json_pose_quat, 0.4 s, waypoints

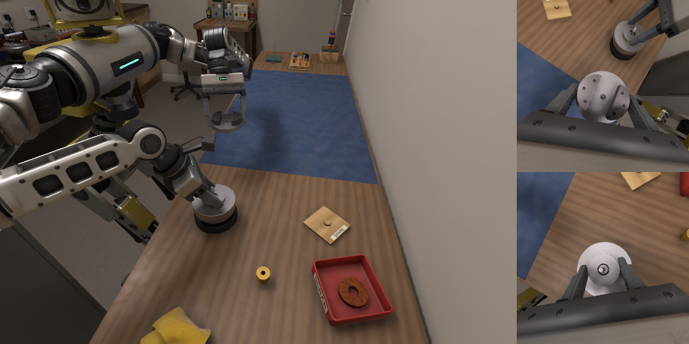R 400 -189 83, 39 33 -86, 64 -77 0, 55. L 361 19 159, 23 -46 -86, -89 -45 0, 86. Base. Camera 602 -555 502, -19 73 -65, 97 26 1
{"right": {"position": [0.400, -0.189, 0.083], "rotation": [0.092, -0.907, -0.329, -0.247], "gripper": 0.055}, "left": {"position": [0.361, 0.019, 0.159], "rotation": [0.141, 0.821, -0.505, 0.227], "gripper": 0.086}, "base": [0.000, 0.000, 0.000]}

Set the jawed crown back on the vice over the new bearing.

{"right": {"position": [0.400, -0.189, 0.082], "gripper": 0.078}, "left": {"position": [0.361, 0.020, 0.162], "rotation": [0.142, 0.821, -0.504, 0.228], "gripper": 0.076}}
